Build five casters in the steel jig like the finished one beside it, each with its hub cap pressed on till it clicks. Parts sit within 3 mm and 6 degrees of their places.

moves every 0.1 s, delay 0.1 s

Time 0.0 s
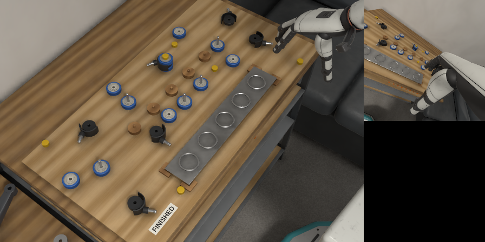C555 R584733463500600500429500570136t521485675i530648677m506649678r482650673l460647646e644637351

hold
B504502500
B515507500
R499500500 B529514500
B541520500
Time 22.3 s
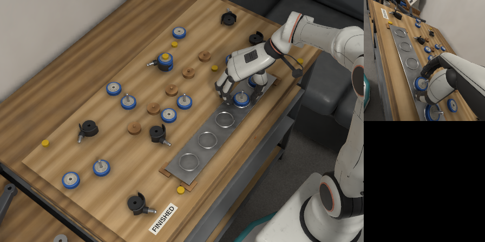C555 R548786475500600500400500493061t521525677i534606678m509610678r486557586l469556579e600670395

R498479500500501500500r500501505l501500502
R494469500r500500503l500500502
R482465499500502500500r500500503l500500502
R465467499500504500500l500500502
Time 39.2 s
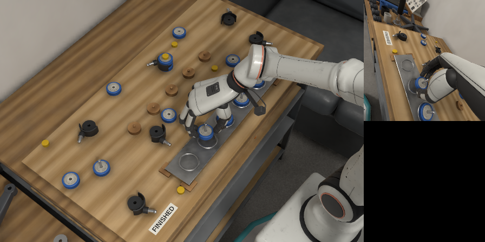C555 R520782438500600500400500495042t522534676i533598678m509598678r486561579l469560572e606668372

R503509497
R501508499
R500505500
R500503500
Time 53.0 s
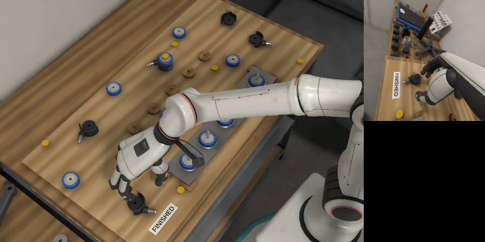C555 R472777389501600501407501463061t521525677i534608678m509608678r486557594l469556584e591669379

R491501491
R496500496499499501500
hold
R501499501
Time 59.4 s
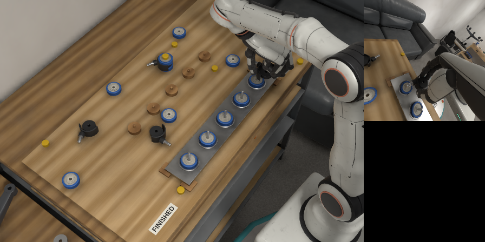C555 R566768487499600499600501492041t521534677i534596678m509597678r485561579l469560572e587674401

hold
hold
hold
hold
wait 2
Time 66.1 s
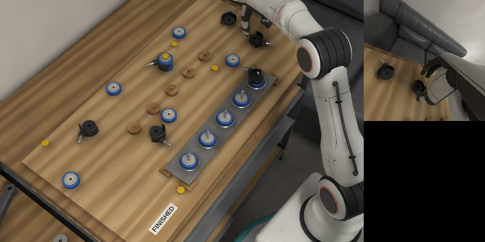C555 R567780546500600500582500558063t521524677i534608678m509609678r486557594l469555584e581690430

R500518496500499500500t500503500i500497500m500498500
R500518498t500505500i500495500m500496500
R500514499t500505500i500495500m500496500
R501509499t500505500i500495500m500496500
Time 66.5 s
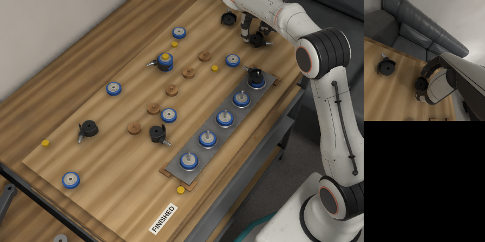C555 R567787545500600499581500558054t522528677i534603678m509605678r486557594l469555584e581691431

R501505499t500504500i500495500m500496500
Rt500504500i500495500m500496500
R500500499t500504500i500495500m500496500
Rt500504500i499500500m500496500
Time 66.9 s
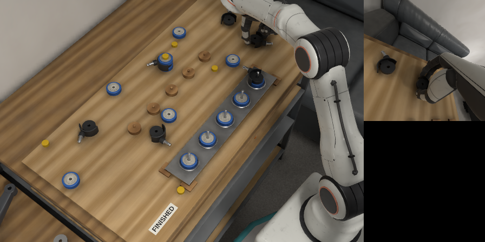C555 R567789545500600499581500558046t522532677i534598678m509600678r486557594l469555584e581691431

Rt500499500m500496500
Rt500505499i499496500m500499500r500500499
Rt500511498i500492499m500497499r500500496l501501497
Rt501517496i499491498m500494498l501501496
Ri499493498r500500496
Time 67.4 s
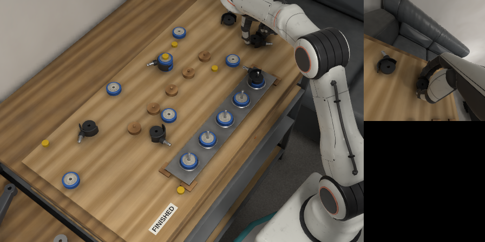C555 R567789545500600499581500558043t521534677i534597678m509599678r486557591l470556582e581691431

R500498499t502517497i499492498m500493498r500500496l501501496
R500493498501499500500t502516497r500500496
R499486497501498500500i499491498r500501496l500501497
R497475492500495500500r500501496l500501497
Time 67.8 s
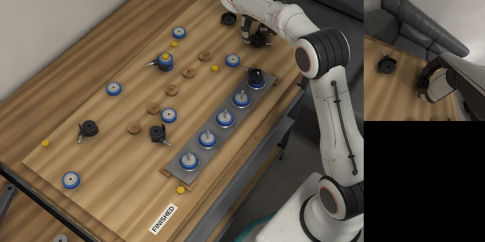C555 R567787545500600500581500559042t521534677i534597678m509599678r486557586l470557578e581690429

R493469485500491500500
R486474471500483500500r499501496l500501497
R479485458500475500500
R476492453500472500500r499501497l500501497
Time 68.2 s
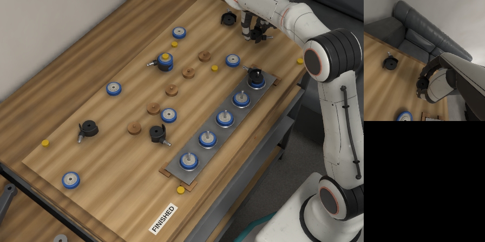C555 R562777536500600500567500574042t521534677i534597678m509599678r486558582l469559574e585679415

R475494451499471500500
R475495452499471501500r500502499
R475495452499471501500
R476495452499471501500
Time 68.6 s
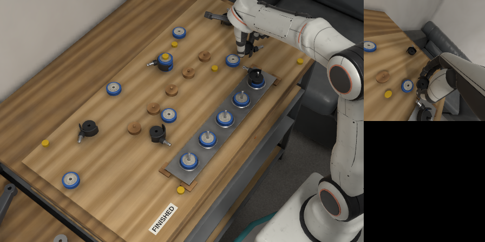C555 R551775514501600501528499596042t521534677i534597678m509599678r486559580l469559572e593671394

R475495452499471501500
R476495452499471501500
R475496452499470501500
R475496453498471501500
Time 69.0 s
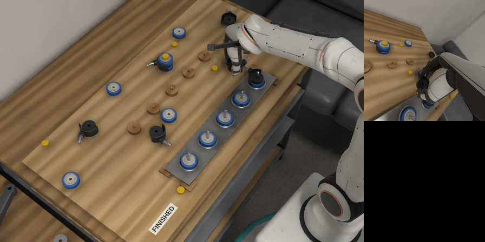C555 R540773493501600501483499599042t521534677i534597678m509599678r486560580l469559572e602668378

R475495453498471501500
R475495453498471501500
R475496453498471501500
R475496454498471502500
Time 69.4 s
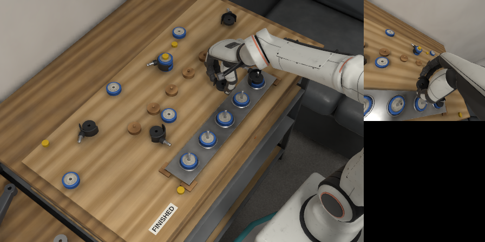C555 R528771470502600502438500579042t521534677i534597678m509599678r486560580l469559572e609669369

R474495453498471502500
R474495452498471501500
R474496452497470501500
R474495452497470501500t503516497m500492498r499501499
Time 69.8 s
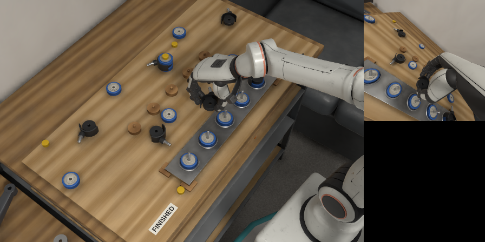C555 R518770452501600502413500550042t521534677i534597678m509599678r486560580l469559572e612669366

R474494453498471501500
R476495456498473502500
R478496460497475501500
R482497468497480501500
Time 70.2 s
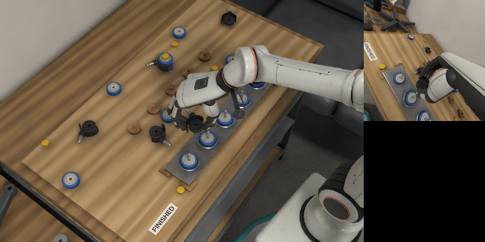C555 R507768432501600502400501509042t523534677i534597678m509599678r485560579l469559572e612669368

R486497475497485501500
R491498482498489501500
R494498490498493501500
R497498496
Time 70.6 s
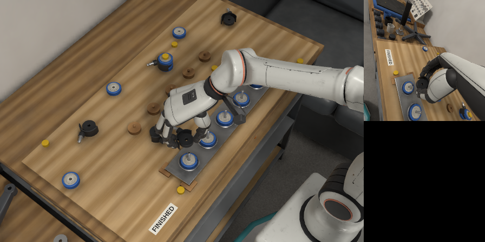C555 R502767422500600501401500487042t523534677i534597678m509599678r485560579l469559572e610669370

R499499499
hold
hold
hold
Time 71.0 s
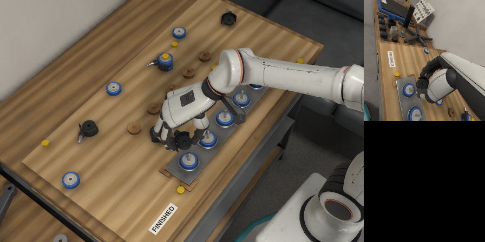C555 R501767421500600500401500486042t523534677i534597678m509599678r485560579l469559572e610669371

hold
R501499501
hold
R501500501
hold
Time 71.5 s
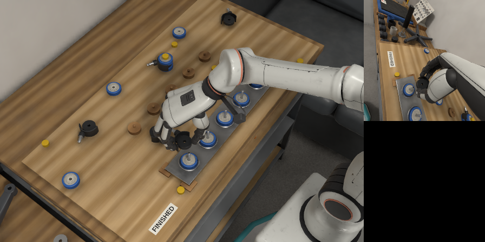C555 R501767422500600500401500486042t523534677i534597678m509599678r485560579l469559572e610668371

hold
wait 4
R502500498
R504502496t501516497m500493497r500501500
R505505495
